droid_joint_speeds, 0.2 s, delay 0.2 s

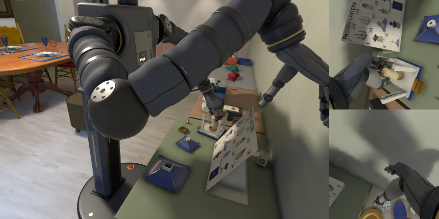R joints 75 43 -47 102 55 -98 42, 593 -228 435, 0 0 -100, 100 0 0, 96, tips 15 -12 123, 21 106 124, 4 106 125, -13 107 122, -28 104 102. L joints 26 76 -71 127 7 -39 36, 395 290 100, 24 27 -93, -74 67 0, 25, tips 15 -27 124, 24 -68 125, 6 -65 125, -10 -43 56, -22 -42 51. Torso joints 667. Base. Camera 482 -662 607, -33 82 -47, 91 40 6

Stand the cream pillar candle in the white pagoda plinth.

[0.00, 0.00, 0.00, 0.00, 0.00, 0.00, 0.00, 0.00, 0.000, 0.000, 0.000, 0.000, 0.000, 0.000, 0.000, 0.000, 0.000, 0.000, 0.000, 0.000, 0.000, 0.000, 0.000, 0.03, 0.05, 0.01, -0.08, 0.21, 0.20, -0.01, 0.90, 0.000, 0.000, 0.000, 0.000, 0.000, 0.000, 0.000, 0.000, 0.000, 0.000, 0.000, 0.000, 0.000, 0.000, 0.000, 0.000, 0.000, 0.000, 0.00]
